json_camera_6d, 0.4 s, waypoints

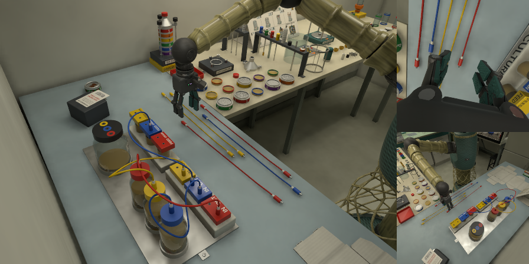R -47 -92 1138, 0 77 63, -78 40 -49, 60. Camera 737, 1 -78 -63
{"arm": {"position": [-0.047, -0.092, 1.138], "rotation": [0.627, 0.492, -0.604, -0.779, 0.398, -0.485], "gripper": 0.060}}

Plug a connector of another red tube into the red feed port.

{"arm": {"position": [-0.046, -0.082, 1.147], "rotation": [0.627, 0.493, -0.604, -0.779, 0.397, -0.485], "gripper": 0.020}}
